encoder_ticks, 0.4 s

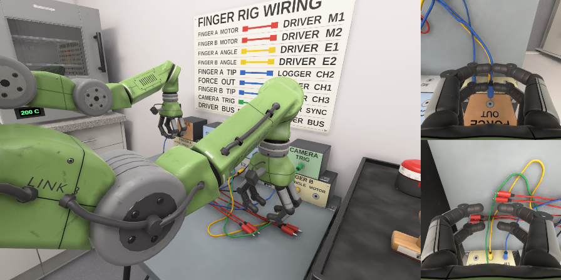R joints 7 -13 55 70 122 146 26, 477 -242 60, 0 0 -100, 1 100 0, 21, tips 19 -18 131, 18 18 131, -18 18 131, -18 -18 131. L joints 5 22 41 45 127 138 33, 609 241 102, 0 0 -100, 0 100 0, 0, tips 19 8 130, 18 -6 130, -18 -11 129, -18 11 129. Torso joints 731. Base. Camera 86 -402 370, 73 61 -32, 65 -76 1
2123,1897,2673,2847,3435,3706,2339,21,19,-18,131,18,18,131,-18,18,131,-18,-18,131,2101,2295,2512,2563,3498,3617,2419,0,19,8,130,18,-6,130,-18,-11,129,-18,11,129,731,0,0,2048

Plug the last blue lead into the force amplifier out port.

2123,1897,2673,2847,3435,3706,2339,21,19,-19,131,18,19,131,-18,18,131,-18,-18,131,2101,2300,2508,2562,3501,3614,2421,0,19,-10,117,18,21,109,-18,13,111,-18,-13,111,731,0,0,2048
